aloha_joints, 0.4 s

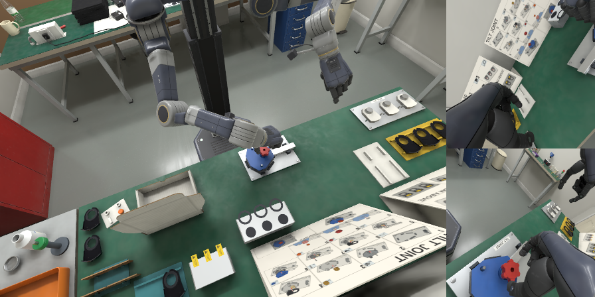R joints 4 61 -47 56 76 -91 -71, 519 31 108, 0 0 -100, -32 95 0, 33, tips 15 14 124, 15 80 125, 7 44 74, -10 40 66, -22 39 60. L joints 73 89 -87 119 54 -73 32, 470 309 208, 7 34 -94, -98 20 0, 32, tips 15 -15 124, 15 -79 125, 6 -44 74, -10 -40 66, -21 -39 60. Torso joints 578. Base. Camera 869 -184 778, -51 9 -85, 34 93 -11
[1.276, 1.549, -1.512, 2.070, 0.946, -1.266, 0.553, 0.33, 0.015, -0.015, 0.124, 0.015, -0.079, 0.125, 0.006, -0.044, 0.074, -0.010, -0.040, 0.066, -0.021, -0.039, 0.060, 0.078, 1.057, -0.826, 0.974, 1.328, -1.582, -1.231, 0.34, 0.015, 0.014, 0.124, 0.015, 0.080, 0.125, 0.007, 0.044, 0.074, -0.010, 0.040, 0.066, -0.022, 0.039, 0.060, 0.578, 0.000, 0.000, 0.000]

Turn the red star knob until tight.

[1.276, 1.548, -1.512, 2.070, 0.946, -1.266, 0.553, 0.33, 0.015, -0.015, 0.124, 0.015, -0.079, 0.125, 0.006, -0.044, 0.074, -0.010, -0.040, 0.065, -0.021, -0.039, 0.060, 0.080, 1.012, -0.832, 0.946, 1.307, -1.540, -1.285, 0.35, 0.015, 0.014, 0.124, 0.014, 0.080, 0.125, 0.007, 0.044, 0.074, -0.010, 0.040, 0.065, -0.021, 0.039, 0.060, 0.578, 0.000, 0.000, 0.000]
